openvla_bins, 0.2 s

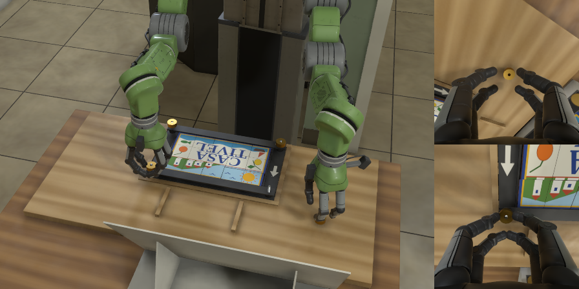R -165 59 1362, -1 75 66, 98 14 -14, 18, tips 17 -18 146, 18 17 146, -18 5 142, -18 -6 142. L 235 139 1261, -1 74 67, 19 66 -72, 32, tips 18 24 146, 18 -24 147, -18 -24 147, -18 24 147. Base. Camera 1004, 1 -75 -66

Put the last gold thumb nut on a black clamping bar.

128 128 128 128 128 128 7 128 127 129 128 129 129 128 129 128 128 127 129 129 132 126 129 120 122 65 128 128 128 128 128 128 128 128 128 128 128 128 128 128 128
